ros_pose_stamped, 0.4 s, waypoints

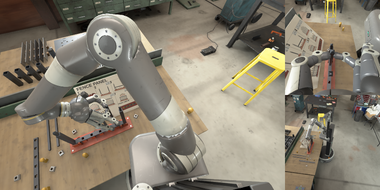R 314 266 308, 18 -78 -60, -97 -24 2, 5, tips 0 -17 157, 30 102 174, 0 12 160, -30 95 176. Base. Head -10 58. Camera 8 145 887, 52 -9 -85, -17 -98 0
pose: {position: {x: 0.3145, y: 0.2656, z: 0.3084}, orientation: {x: 0.708, y: -0.548, z: 0.345, w: 0.283}}
gripper: {position: 0.0053}
thumb: {thumb_x: 0.0000, thumb_y: -0.0167, thumb_z: 0.1567}
index: {index_x: 0.0303, index_y: 0.1021, index_z: 0.1739}
middle: {middle_x: 0.0000, middle_y: 0.0119, middle_z: 0.1597}
ring: {ring_x: -0.0303, ring_y: 0.0948, ring_z: 0.1761}
base: {forward: 0.0000, left: 0.0000, turn_left: 0.000}
head: {pan: -0.176, tilt: 1.014}

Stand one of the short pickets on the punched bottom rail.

pose: {position: {x: 0.3147, y: 0.2656, z: 0.3012}, orientation: {x: 0.708, y: -0.548, z: 0.345, w: 0.282}}
gripper: {position: 0.0000}
thumb: {thumb_x: 0.0000, thumb_y: -0.0028, thumb_z: 0.1487}
index: {index_x: 0.0303, index_y: 0.1083, index_z: 0.1699}
middle: {middle_x: 0.0000, middle_y: -0.0103, middle_z: 0.1450}
ring: {ring_x: -0.0303, ring_y: 0.0944, ring_z: 0.1762}
base: {forward: 0.0002, left: 0.0000, turn_left: -0.001}
